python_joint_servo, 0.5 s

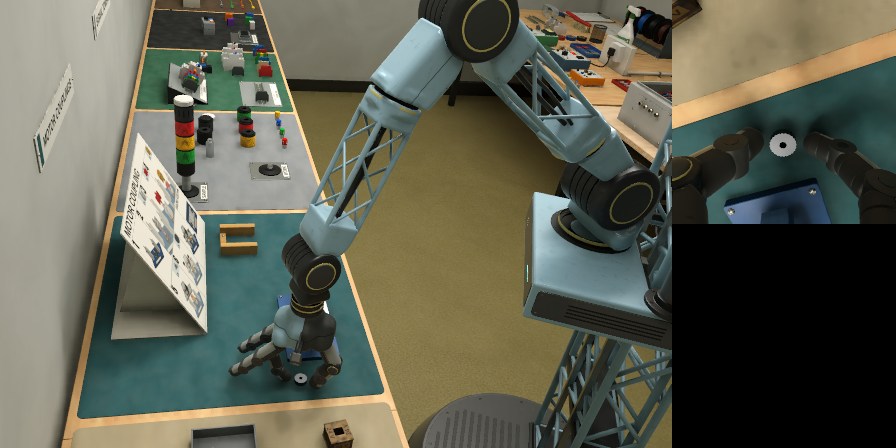R joints -32 46 4 112 -7 23 37, 550 345 23, -1 0 -100, 100 8 -1, 36, tips 0 -31 176, 30 122 159, 0 28 178, -30 125 157. Torso joints 536. Camera 350 1156 930, 17 -82 -55, -96 -27 10
arm.servo_j([-0.557, 0.801, 0.069, 1.957, -0.126, 0.395, 0.639])
arm.gripper.move(0.036)
arm.move_thumb(0.000, -0.031, 0.176)
arm.move_index(0.030, 0.122, 0.159)
arm.move_middle(0.000, 0.028, 0.178)
arm.move_ring(-0.030, 0.125, 0.157)
torso.move(0.536)

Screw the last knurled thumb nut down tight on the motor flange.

arm.servo_j([-0.556, 0.801, 0.069, 1.958, -0.126, 0.394, 0.637])
arm.gripper.move(0.025)
arm.move_thumb(0.000, -0.024, 0.176)
arm.move_index(0.030, 0.124, 0.157)
arm.move_middle(0.000, 0.021, 0.178)
arm.move_ring(-0.030, 0.124, 0.158)
